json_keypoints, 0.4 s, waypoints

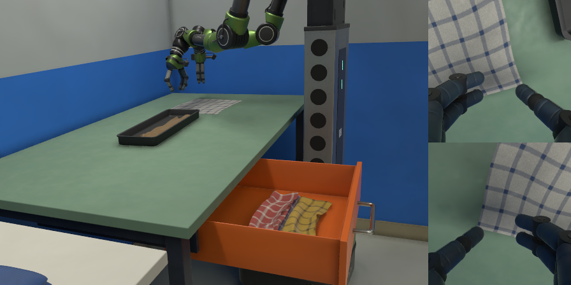R 572 -178 911, 0 0 -100, -43 90 0, 36, tips 0 -27 145, 12 26 147, -12 26 147. L 554 82 911, 0 0 -100, 32 95 0, 36, tips 0 27 145, 12 -26 147, -12 -26 147. Base. Camera -527 1688 1204, 47 -84 -28, -88 -47 -5
{"right": {"points": [572.5, -178.5, 1031.0, 584.0, -203.5, 910.9, 559.8, -153.1, 911.1], "thumb": [0.0, -27.0, 145.5], "index": [11.5, 26.1, 146.8], "middle": [-11.5, 26.1, 146.6]}, "left": {"points": [554.7, 82.1, 1031.3, 563.3, 108.8, 911.3, 545.6, 55.6, 911.3], "thumb": [0.0, 27.2, 145.5], "index": [11.5, -25.9, 146.8], "middle": [-11.5, -26.1, 146.6]}, "base": [0.0, 0.0, 0.000]}

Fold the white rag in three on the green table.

{"right": {"points": [597.0, -177.0, 987.1, 608.9, -202.3, 867.1, 585.2, -151.4, 867.1], "thumb": [0.0, -27.5, 145.4], "index": [11.5, 26.0, 146.8], "middle": [-11.5, 25.8, 146.9]}, "left": {"points": [581.2, 84.4, 987.3, 587.5, 111.9, 867.3, 573.7, 57.1, 867.3], "thumb": [0.0, 27.5, 145.5], "index": [11.5, -26.2, 147.1], "middle": [-11.5, -26.4, 146.9]}, "base": [-0.2, 0.1, 0.000]}
